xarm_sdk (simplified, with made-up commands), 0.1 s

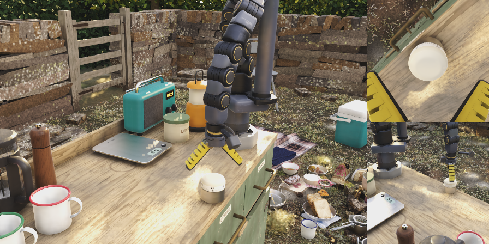R 211 335 90, 0 1 -100, 100 -4 0, 88. Camera 528 1092 500, -28 -90 -34, -96 29 1
arm.set_servo_cartesian([210.7, 334.8, 90.0, 180.0, -0.8, 87.5])
arm.set_gripper_position(849)

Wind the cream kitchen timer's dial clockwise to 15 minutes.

arm.set_servo_cartesian([210.7, 334.8, 140.0, 180.1, -0.7, 87.3])
arm.set_gripper_position(850)
